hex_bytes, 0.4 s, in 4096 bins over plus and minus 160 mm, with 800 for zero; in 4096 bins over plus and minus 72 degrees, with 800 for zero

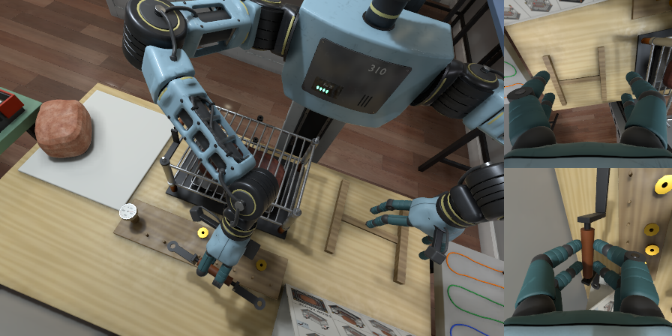R -2 557 67, -23 88 -42, 44 48 76, 12, tips 19 -15 130, 19 14 130, -19 14 130, -19 -15 130. L 387 492 141, -1 100 0, -86 -1 51, 105, tips 18 61 131, 19 -61 131, -19 -61 131, -19 62 131. Base. Camera 744, 11 87 49, 99 -13 0

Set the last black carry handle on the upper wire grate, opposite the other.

6DEA0D40F7FD85088EFFF8008008008008008008008008008008008007FC7F98058008008000F0800800800800800800800800800800800800800800800
